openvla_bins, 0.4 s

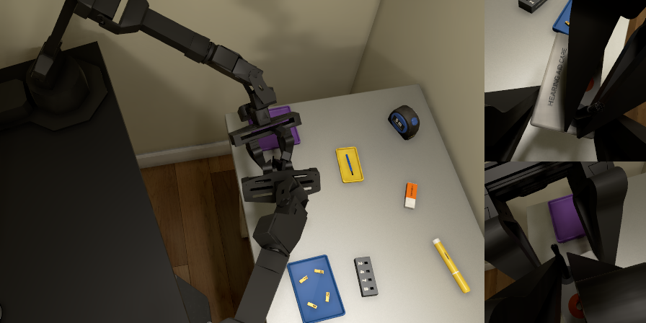R 66 7 1051, -10 -39 92, 99 -14 5, 6. L 73 15 1066, 27 93 26, -92 33 -20, 39. Camera 1056, 0 -46 -89

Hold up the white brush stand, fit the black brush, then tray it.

130 129 128 127 128 128 72 127 129 128 128 128 129 111
